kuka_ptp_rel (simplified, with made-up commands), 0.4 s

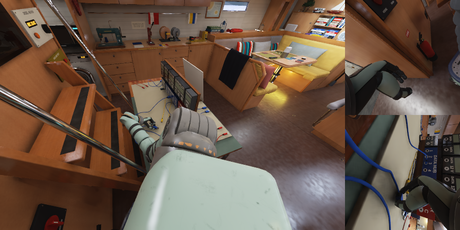R joints 21 9 40 72 -14 -126 83, 265 -548 846, -67 5 -74, -8 -100 1, 2, tips 11 30 104, 17 52 106, 6 37 55. L joints -26 32 -26 73 6 2 18, 133 341 609, 0 -1 -100, -98 17 0, 22, tips 12 -22 104, 18 -57 105, 4 -57 105. Torso joints 353. Base. Head -75 44. Camera 26 -78 1486, 16 -69 -71, -97 -26 3

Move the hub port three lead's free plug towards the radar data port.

R: PTP_REL {A1 0.19, A2 -0.83, A3 0.83, A4 4.44, A5 -0.06, A6 -2.59, A7 -2.14}
R: GRIP(0.0)
R: SET_thumb({thumb_x 2.1, thumb_y -2.5, thumb_z 1.3})
R: SET_index({index_x -0.4, index_y 1.3, index_z 0.9})
R: SET_middle({middle_x 0.0, middle_y 0.5, middle_z -1.5})
L: PTP_REL {A1 -0.02, A2 0.01, A3 -0.02, A4 -0.14, A5 -0.06, A6 0.27, A7 -0.06}
L: GRIP(22.9)
